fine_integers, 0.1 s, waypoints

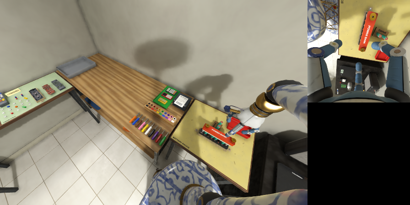R 415 9 1033, 0 0 -100, 95 -31 0, 77, tips 0 -53 147, 37 22 145, -37 22 145. Base. Camera 2 197 1504, 51 38 -77, 59 -81 0
41473,933,103263,-25390,-18444,-31,7682,0,-5318,14673,3724,2157,14451,-3725,2153,14451,0,0,0

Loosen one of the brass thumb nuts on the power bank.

43547,-3234,102383,-29875,-9799,-53,4948,0,-3960,14175,2366,1347,13207,-2369,1342,13208,21,70,6
